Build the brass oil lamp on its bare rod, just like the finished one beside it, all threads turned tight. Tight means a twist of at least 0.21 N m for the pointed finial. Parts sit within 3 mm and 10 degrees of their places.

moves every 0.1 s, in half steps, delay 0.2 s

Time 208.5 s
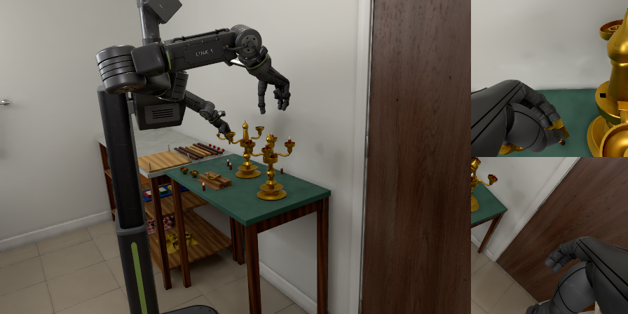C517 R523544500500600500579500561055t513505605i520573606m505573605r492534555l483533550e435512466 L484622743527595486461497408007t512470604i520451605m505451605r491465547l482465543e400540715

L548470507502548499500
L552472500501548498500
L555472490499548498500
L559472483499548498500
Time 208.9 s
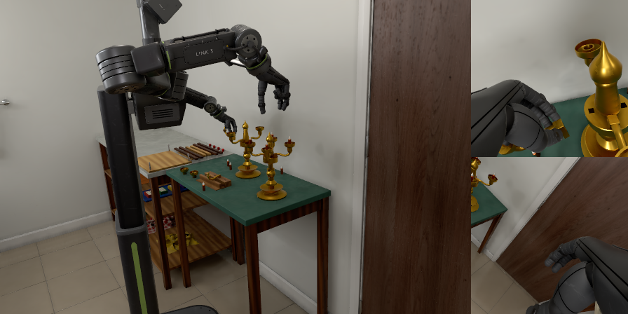C517 R523544500500600500579500561055t513505605i520573606m505573605r492534555l483533550e435512466 L492617745522595479438497422007t512470604i520451605m505451605r491465547l482465543e402541715

L554482477499544496500
L543502479499534496500
L527514485499522498500
L513514491501512498500
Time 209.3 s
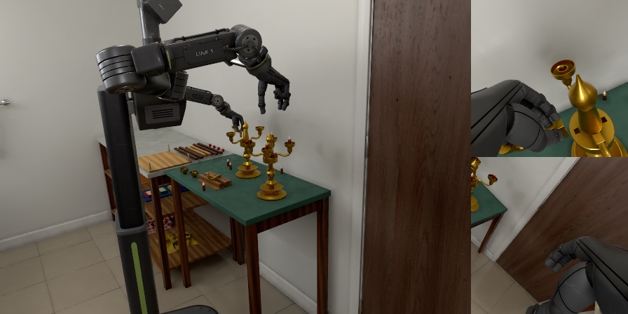C517 R523544500500600500579500561055t513505605i520573606m505573605r492534555l483533550e435512466 L501614742517595473420497441007t512470604i520451605m505451605r491465547l482465543e408548715

hold
hold
Lm500508496r500499500
hold
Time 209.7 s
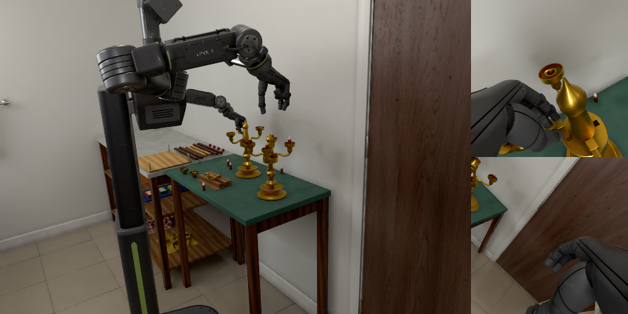C517 R523545500500600500579500561055t513505605i520573606m505573605r492534555l483533550e435512466 L504616741516595472415498447007t512470604i520451605m505451605r491465547l482465543e411552713

hold
L499502498502496501500
L499504496504494499500
L497506495
L497506495
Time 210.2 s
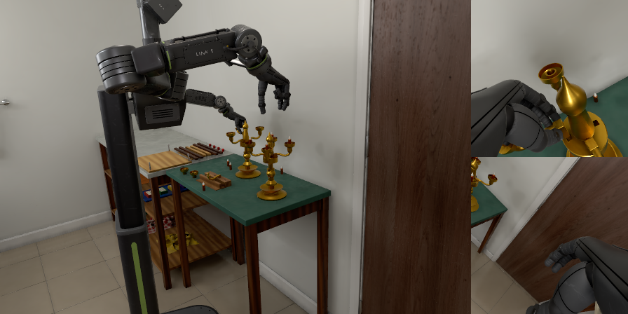C517 R523545500500600500579500561055t513505605i520573606m505573605r492534555l483533550e435512466 L504616741516595472416498446007t512470604i520451605m505451605r491464547l482465543e411552713

L497508497
L499510498
L498508499
hold
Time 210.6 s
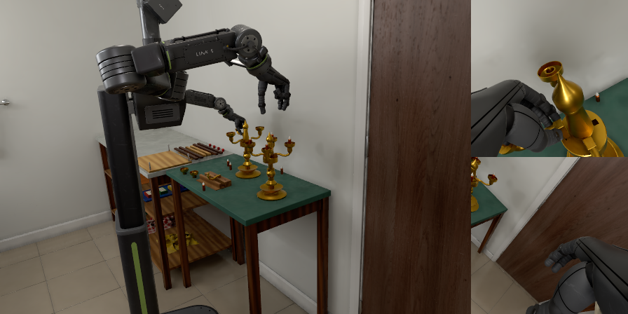C517 R523545500500600500579500561055t513505605i520573606m505573605r492534555l483533550e435512466 L504617740517595474417499445007t512470604i520451605m505451605r491464547l482465543e410552713

hold
hold
L498510499
L498522499
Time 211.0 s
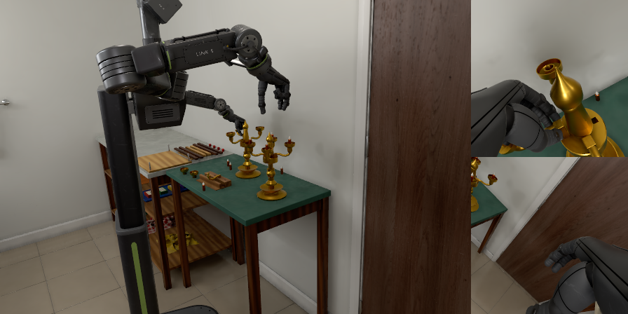C517 R523545500500600500579500561055t513505605i520573606m505573605r492534555l483533550e435512466 L504619740517595474417499445007t512470604i520451605m505451605r491464547l482465543e411553713

L498526499
L499524498
L498514499
hold
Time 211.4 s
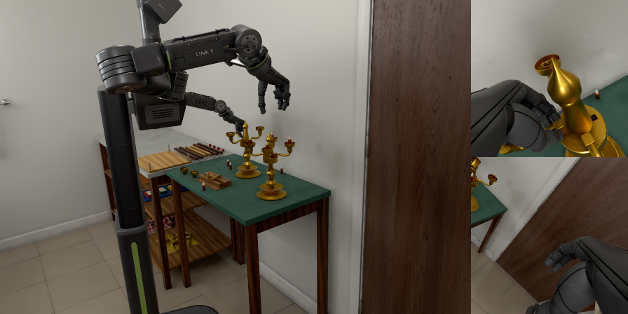C517 R523544500500600500579500561055t513505605i520573606m505573605r492534555l483533550e435512466 L504621740517595474417499445007t512470604i520451605m505451605r491464547l482465543e412555713

hold
hold
Lt501492498i499504499m499504498
L498498499t500501500i500501500m500501500
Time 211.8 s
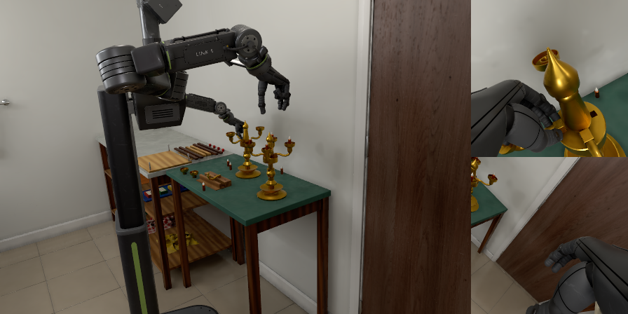C517 R523545500500600500579500561055t513505605i520573606m505573605r492534555l483533550e435512466 L504623740517595474417500445006t512470604i520451605m506451605r491464547l482465543e412556712

L498494501i500499500m500499500
L495486503t500501500i500498500m500498500
L492466508t500501500i500497500m500497500
L484444512t500502500i500497500m500497500
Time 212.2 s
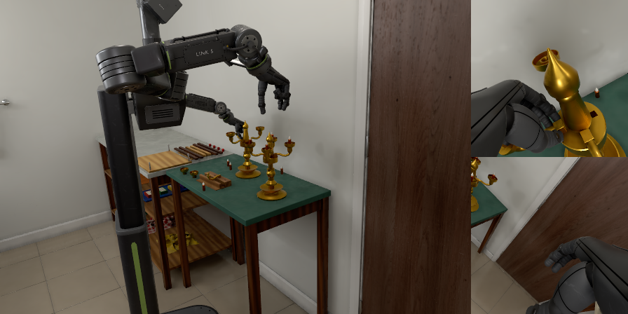C517 R523545500500600500579500561055t513505605i520573606m505573605r492534555l483533550e435512466 L504623740517595474417499445009t512472605i520450605m505450605r491464547l482465543e412556712

L467426516504502501500t500508500i500492500m500492500r500502502l500502502
L448414517506506500500t501511500i500489500m500489500r500502503l500501502
L428404512513510499500i500491500r500502506l501502504
L417400500515516500500l500500503
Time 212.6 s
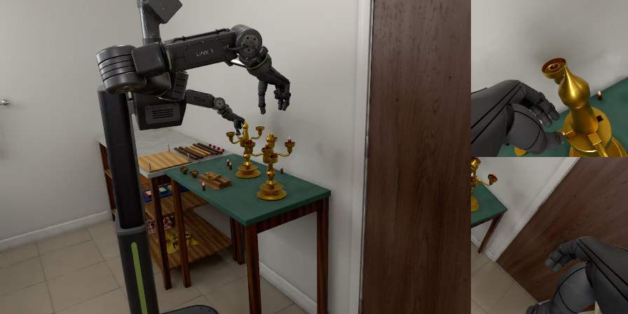C517 R523545500500600500579500561055t513505605i520573606m505573605r492534555l483533550e435512466 L501616742517595475417500445017t512475605i520446605m505446605r491464548l482465543e409551714

L412400480518524503500l500500502e457314497
L411402461520528503500r500500502l500500501e458322478
L414414441522532504500r500500502l500500501
L419432424522534504500l500500501
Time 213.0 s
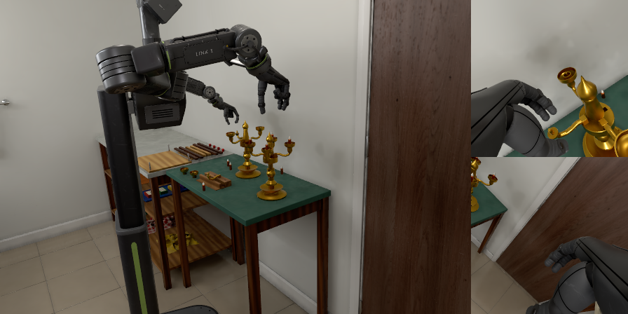C517 R523544501500600500579500561055t513505605i520573606m505573605r492534555l483533550e435512466 L489600743515597481412504452034t513484605i520437605m505437605r491466553l481466547e400526716

L430458406521538506500l500500501
L441480397519542505500
L452508387517544505500l501500501
L461530384514546504500
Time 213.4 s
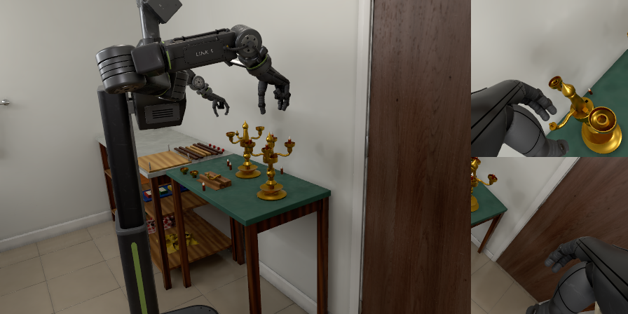C517 R523545500500600500579500561055t513505605i520573606m505573605r492534555l483533550e435512466 L476588732510599492405508470035t513484605i520437605m505437605r491466555l481466548e393503710

L465554385511544505500
L470574388507542504500l500501501e573478514
L470590397505540505500
L472602405503538505500
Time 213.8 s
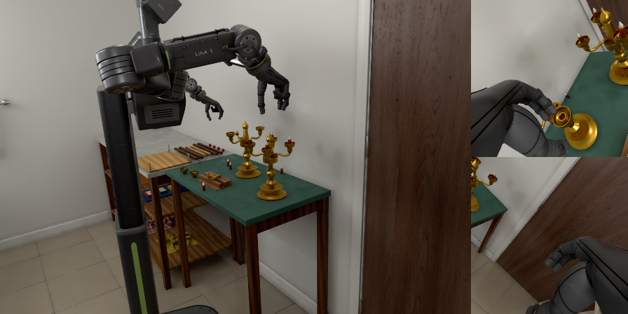C517 R523544500500600500579500561055t513505605i520573606m505573605r492534555l483533550e435512466 L469591714507600500400507495035t513484605i520437605m505437605r491466555l482466549e392496706

L470610419501534504500
L469618431497532503500
L466622443495528503500
L466626451495526505500
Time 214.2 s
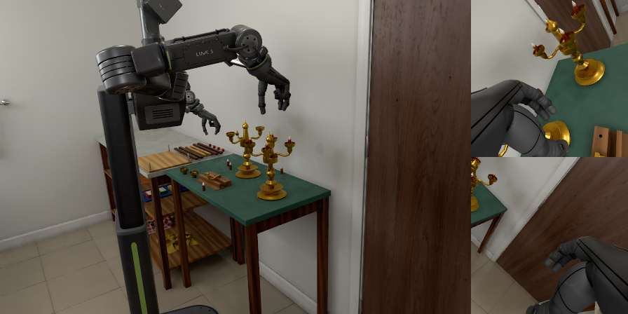C517 R523545500500600500579500561055t513505605i520573606m505573605r492534555l483533550e435512466 L464607698504600501402504517035t513484605i520437605m505437605r491466555l482467550e407499711

L465628459495524505500
L466630466494524507500
L466630472492522506500e407672468
L466626480492518506500e399670444
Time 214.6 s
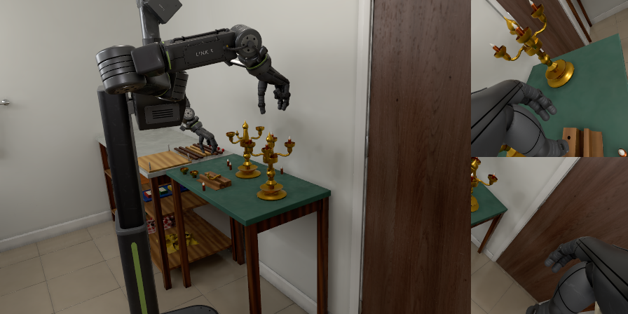C517 R523544500500600500579500561055t513505605i520573606m505573605r492534555l483533550e435512466 L459628690501600498406502533035t513484605i520437605m505437605r491466555l482467550e405521716

L466610489494514507500e414646435
L469588492495510505500e442612441
L481554495e471566461
L491526495e489532480
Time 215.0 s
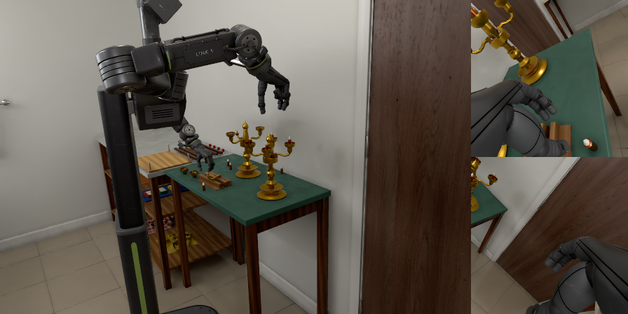C517 R523544500500600500579500561055t513505605i520573606m505573605r492534555l483533550e435512466 L454649686497600494410500544035t513484605i520437605m505437605r491466555l482467550e389549709

hold
hold
L500500500
hold
